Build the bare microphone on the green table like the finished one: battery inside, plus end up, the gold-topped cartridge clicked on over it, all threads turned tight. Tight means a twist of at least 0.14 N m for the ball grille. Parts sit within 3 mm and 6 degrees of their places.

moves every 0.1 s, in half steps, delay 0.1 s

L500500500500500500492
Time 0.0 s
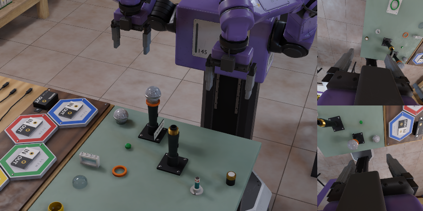C536 R480706605500600500407500538094e440673675 L548691523500600500408500538094e605651582

L497514499
L493538500500500500483
L484570501
L478598499500500500486
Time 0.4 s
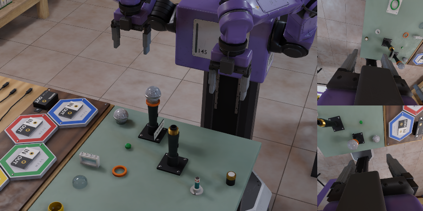C536 R480706605500600500407500538094e440673675 L547694523500600500408500538072e605651582

L474618500
L472628501500500500486
L471632502e490524476
L471632502e485528472
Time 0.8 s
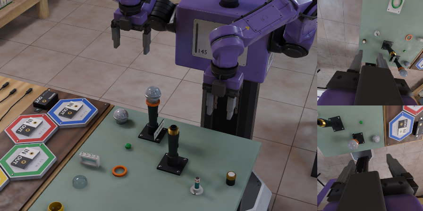C536 R480706605500600500407500538094e440673675 L543715523500600500407500538044e604654579

L471632502e481534469
L471632502
L471634502
L469634500
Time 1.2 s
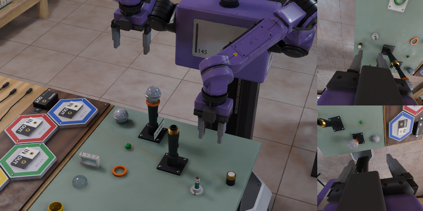C536 R480706605500600500407500538094e440673675 L539733523500600500408500538044e602658575

L472632501
L472630501
L475616501
L479596501
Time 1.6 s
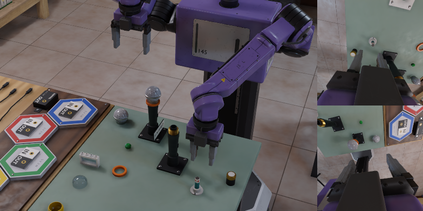C536 R480706605500600500407500538094e440673675 L534754523500600500407500538044e595665571

L484566501
L491536501
hold
hold
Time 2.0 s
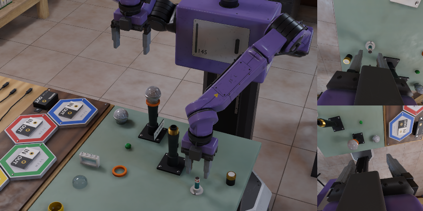C536 R480706605500600500407500538094e440673675 L531765523500600500408500538044e591671569

hold
L500500500
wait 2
L500518500500500500492e502512492
L500534500500500500484
L502542499
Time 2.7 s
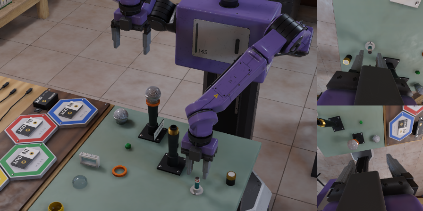C536 R480706605500600500407500538094e440673675 L531766523500600500408500538028e591672569

L502538499
L500524500
hold
hold
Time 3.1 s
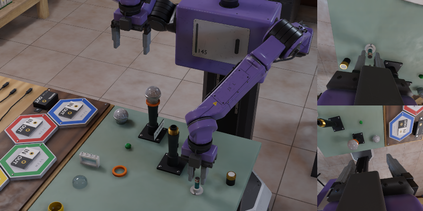C536 R480706605500600500407500538094e440673675 L531771523500600500407500538028e590675567

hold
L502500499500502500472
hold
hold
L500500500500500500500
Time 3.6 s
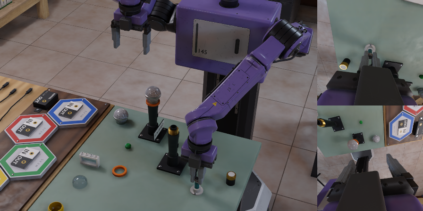C536 R480706605500600500407500538094e440673675 L531772523500600500408500539012e590675567

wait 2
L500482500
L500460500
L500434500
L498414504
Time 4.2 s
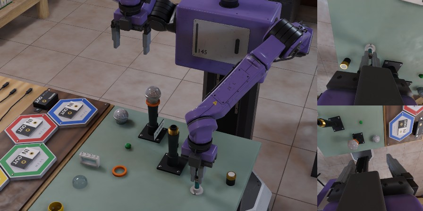C536 R480706604500600500407500538094e440673675 L531770523500600500408500539012e590674567

L492396517
L481386533
L469384552e506444541
L461388566e501448544
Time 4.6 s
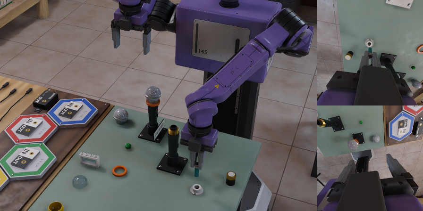C536 R480706604500600500407500538094e440673675 L530755524500600500408500538012e592667571

L454394578
L450400583
L446410588
L445422590
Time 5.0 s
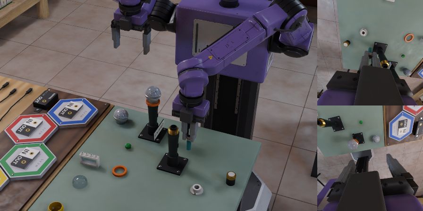C536 R480706605500600500407500538094e440673675 L523736537500600500408500538012e591657581

L448446584
L457468571
L472488546
hold
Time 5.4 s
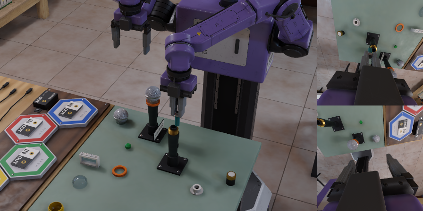C536 R480706605500600500407500538094e440673675 L515727549500600500408500538012e588654586

L495500508
hold
hold
hold
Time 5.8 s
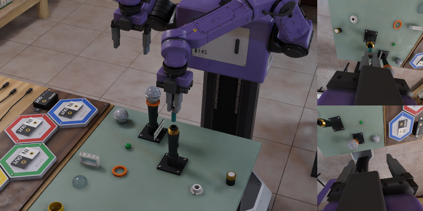C536 R480706605500600500407500538094e440673675 L514727552500600500408500538012e587654588

hold
L500518500
L502534499
L503540501
L502536499
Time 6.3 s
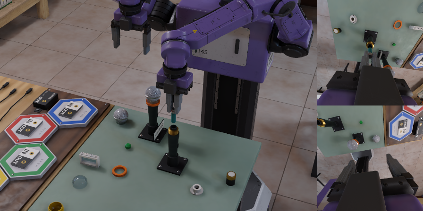C536 R480706605500600500407500538094e440673675 L514729552500600500408500538012e587654587

L500530500
L500532500
L501540502e497512488
L500546500
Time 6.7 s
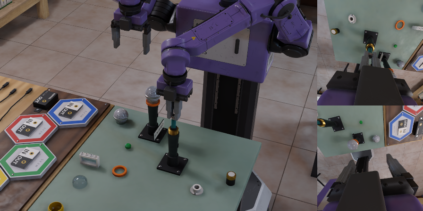C536 R480706605500600500407500538094e440673675 L514735552500600500408500539012e586655587

L500542500
L500532500
L500520500
hold
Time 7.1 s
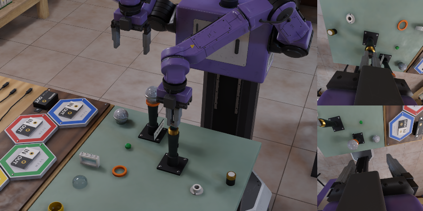C536 R480706604500600500407500538094e440673675 L514742552500600500408500539012e585657585

hold
hold
hold
L502502499500500500524
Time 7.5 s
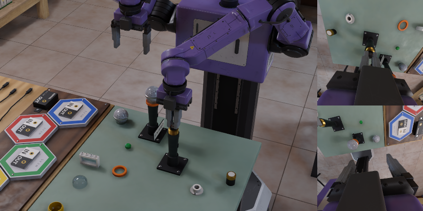C536 R480706605500600500407500538094e440673675 L514742552500600500408500539012e585657585

hold
hold
hold
hold
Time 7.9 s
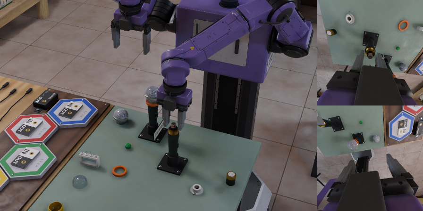C536 R480706605500600500407500538094e440673675 L514742552500600500408500539036e585658584

hold
hold
hold
L500472500
L503448501500502500503
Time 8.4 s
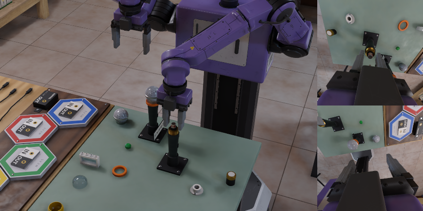C536 R480706605500600500407500538094e440673675 L514742552500600500408500539036e585657585

L517434494500512500500
L535442485500522500500
L554472476500536500500
L564500470500544500504
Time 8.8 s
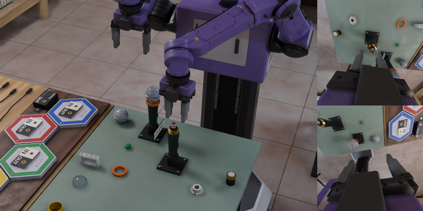C536 R480706605500600500407500538094e440673675 L517733551500600500411500545039e588655585

L568524470500548500500
L568536470500550500503
L569538471500550500500e562512459
L568540470500552500503e564518458
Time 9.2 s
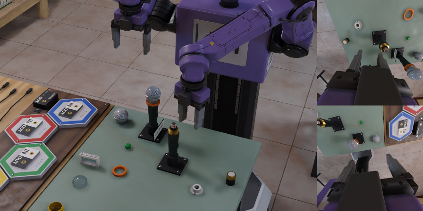C536 R480706605500600500407500538094e440673675 L528737545500600500427500569046e600654580

L570538469500552500500e565520460
L570538469499552498500e561522465
L570538469499550498500
L569538471499550498505
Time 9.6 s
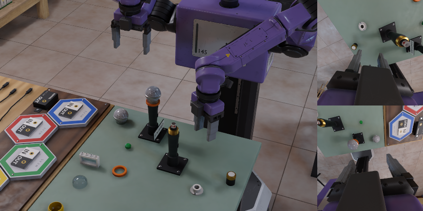C536 R480706605500600500407500538094e440673675 L539743540500600500450500586049e610658574

L568542470500550500500
L567544471502550499504
L563550473500550500500
L560558475500550500500
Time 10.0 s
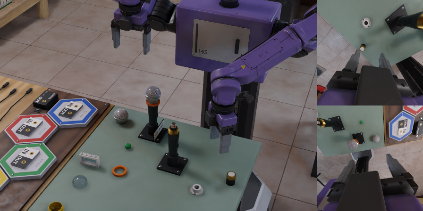C536 R480706605500600500407500538094e440673675 L550750535500600500475500597058e620662569

L552570477500544500500
L544580480500538500500e530548469
L529584487499524498500e513546471
L516578492
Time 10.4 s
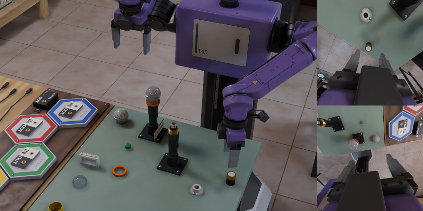C536 R480706605500600500407500538094e440673675 L557760532500600500496500600058e624667566

L508554497
L503530501
hold
hold
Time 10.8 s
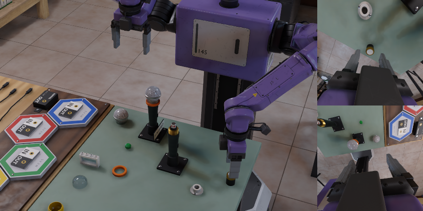C536 R480706605500600500407500538094e440673675 L558769532500600500499500600058e624672563

hold
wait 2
L500514500
L500530500500500500486
L502546499
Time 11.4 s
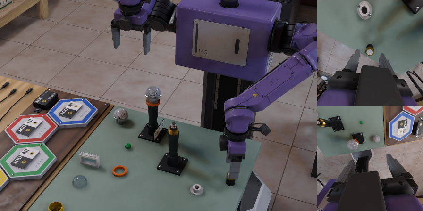C536 R480706605500600500407500538094e440673675 L558770532500600500499500600058e624672563

L501550497500500500492
L502544499
L500534500
hold
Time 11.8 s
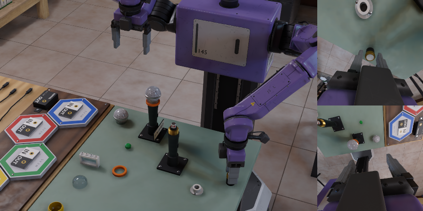C536 R480706604500600500407500538094e440673675 L558777532500600500499500600042e622675561

hold
hold
L500502500
L500500500500500500460
L500500500500500500460
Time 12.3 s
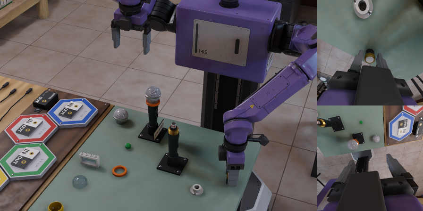C536 R480706605500600500407500538094e440673675 L558779532500600500499500600042e621676560

L500500500500500500460
hold
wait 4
L500480500
L500458500
